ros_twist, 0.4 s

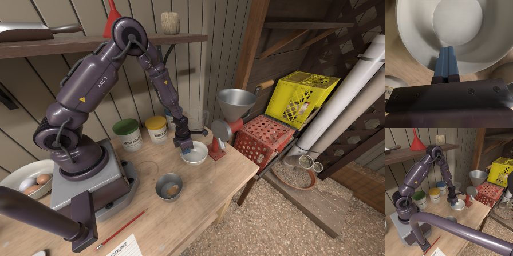R 348 -61 52, 6 -6 -100, -26 -97 4, 0. Camera 122 -412 537, 47 62 -63, 80 -60 0

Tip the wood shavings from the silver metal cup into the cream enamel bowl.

twist: {linear: {x: -0.093, y: 0.094, z: 0.001}, angular: {x: 0.00, y: 0.00, z: 0.00}}
gripper: {position: 0.000}
